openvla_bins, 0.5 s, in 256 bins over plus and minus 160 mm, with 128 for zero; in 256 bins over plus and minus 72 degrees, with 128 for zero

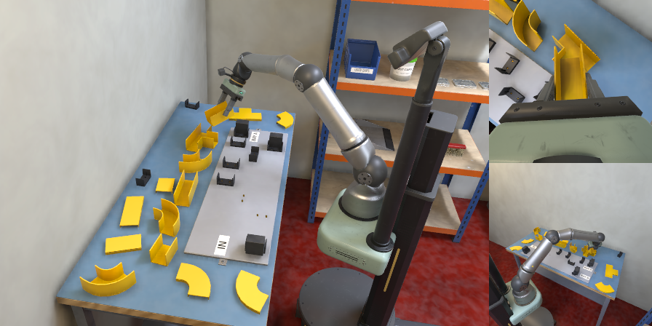R -93 -221 1767, -47 84 28, -52 -51 68, 53. Base. Camera 980, 3 -82 -58

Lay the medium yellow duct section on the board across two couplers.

145 187 44 120 90 104 105 128 128 128
